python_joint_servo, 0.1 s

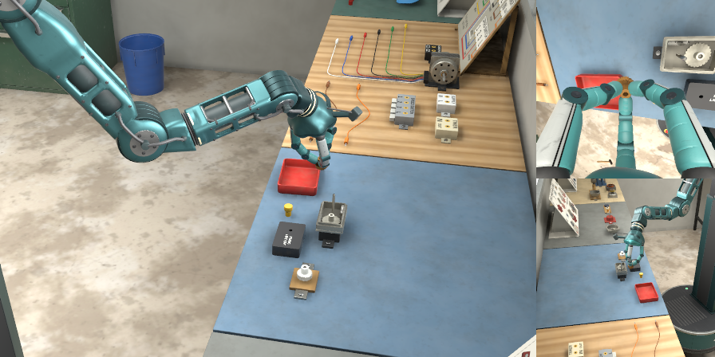R joints -12 25 81 28 -56 147, 615 172 129, 23 18 -96, -73 -61 -29, 9, tips 0 -14 152, 11 6 153, -10 6 152. Torso joints 750. Camera 335 -1121 921, 11 83 -54, 99 -13 0
arm.servo_j([-0.201, 0.442, 1.408, 0.490, -0.974, 2.557])
arm.gripper.move(0.009)
arm.move_thumb(0.000, -0.014, 0.152)
arm.move_index(0.011, 0.006, 0.153)
arm.move_middle(-0.010, 0.006, 0.152)
torso.move(0.750)

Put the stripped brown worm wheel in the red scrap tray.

arm.servo_j([-0.275, 0.375, 1.473, 0.332, -0.820, 2.788])
arm.gripper.move(0.000)
arm.move_thumb(0.000, -0.008, 0.149)
arm.move_index(0.003, 0.000, 0.148)
arm.move_middle(-0.003, 0.002, 0.148)
